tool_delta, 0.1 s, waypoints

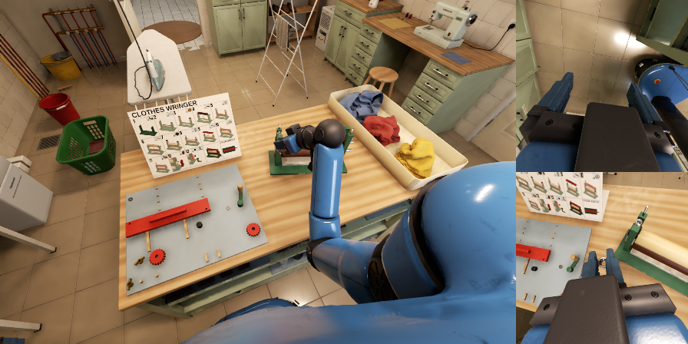R 78 523 527, -46 70 55, 76 -2 65, 17. L -729 782 -36, 0 100 0, 94 0 35, 94. Base. Head -21 52. Camera 1624, 0 79 61, 100 0 0

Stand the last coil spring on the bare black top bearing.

R488576489488499513492 L500500500 B500500500 E499500
